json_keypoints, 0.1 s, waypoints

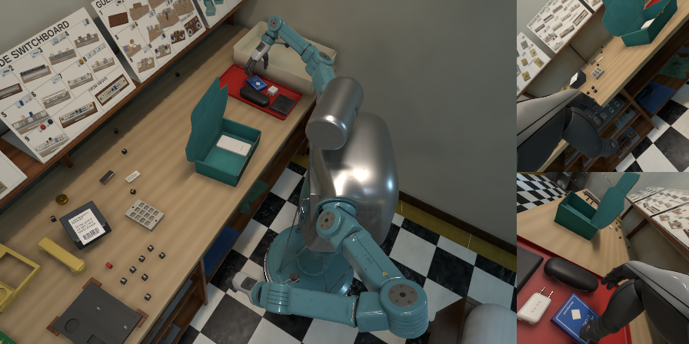R 385 -654 904, 0 1 -100, 72 69 0, 81, tips 15 -1 124, 21 95 125, 4 94 125. L 335 397 938, 0 0 -100, -87 50 0, 40, tips 15 -19 124, 21 -74 125, 4 -74 125. Base. Camera 354 730 2017, -2 -58 -81, -99 -8 8
{"right": {"points": [385.1, -654.3, 1024.5, 348.3, -688.5, 904.4, 421.0, -618.8, 904.6], "thumb": [14.9, -1.4, 124.5], "index": [21.2, 94.5, 125.4], "middle": [3.8, 94.3, 125.0]}, "left": {"points": [334.6, 396.8, 1057.7, 309.1, 411.8, 937.6, 360.9, 381.8, 937.8], "thumb": [15.1, -19.4, 124.2], "index": [21.3, -74.4, 125.4], "middle": [4.0, -74.2, 125.0]}, "base": [0.0, 0.0, 0.000]}

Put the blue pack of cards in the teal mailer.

{"right": {"points": [385.4, -665.4, 1024.1, 349.0, -699.2, 904.0, 422.2, -631.4, 904.1], "index": [21.2, 94.0, 125.3], "middle": [3.9, 94.5, 125.0]}, "left": {"points": [334.9, 397.2, 1057.6, 309.9, 411.9, 937.5, 360.6, 381.7, 937.7], "thumb": [15.0, -20.6, 124.2], "index": [21.2, -74.4, 125.4], "middle": [3.9, -74.6, 125.1]}, "base": [0.2, 0.0, 0.001]}
